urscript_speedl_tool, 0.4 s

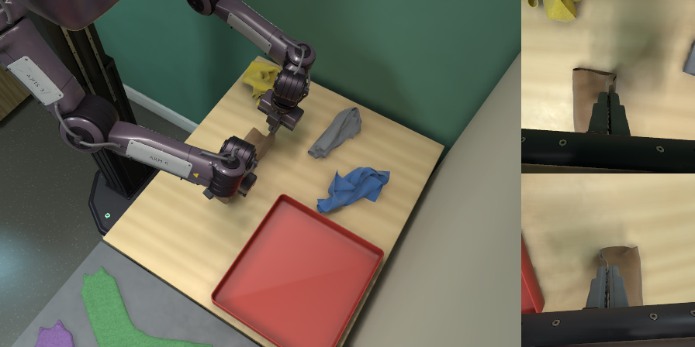R -61 1072 545, -14 99 10, -83 -17 53, 2. L 59 1069 737, -14 99 9, 83 17 -53, 2. Base. Camera 1957, 2 88 48, 100 -2 0

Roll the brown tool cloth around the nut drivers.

speedl(in_tool([-0.001, 0.008, -0.003, -0.02, 0.00, 0.00]), a=5) # right
rq_move(244) # right
speedl(in_tool([-0.001, -0.009, -0.003, 0.01, 0.01, 0.00]), a=5) # left
rq_move(255) # left
set_base([0.000, 0.000, 0.000])
